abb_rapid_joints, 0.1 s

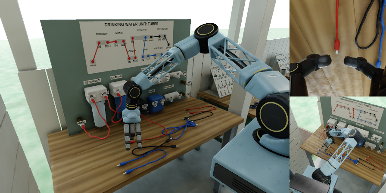R joints 29 65 63 110 -73 52 -83, 669 204 63, 5 10 -99, -90 43 0, 26, tips 0 -26 158, 30 123 159, 0 23 160, -30 125 157. Torso joints 535. Base. Camera 8 627 636, 71 -58 -39, -64 -76 -3
MoveAbsJ [28.6,64.7,63.4,110.2,-73.2,51.7,-83.4], vmax, fine, tool0;
g_MoveTo 26.2;
Set_thumb [0.0,-26.0,158.3];
Set_index [30.3,123.0,158.5];
Set_middle [0.0,23.4,160.1];
Set_ring [-30.3,124.9,156.8];
Set_torso [534.7];
Set_base [0.0,0.0,0.0];

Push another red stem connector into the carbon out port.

MoveAbsJ [28.0,65.3,62.7,109.7,-73.8,51.3,-83.4], vmax, fine, tool0;
Set_thumb [0.0,-25.7,158.3];
Set_index [30.3,125.6,156.2];
Set_middle [0.0,24.0,159.9];
Set_ring [-30.3,125.0,156.2];
Set_base [0.1,0.0,0.0];
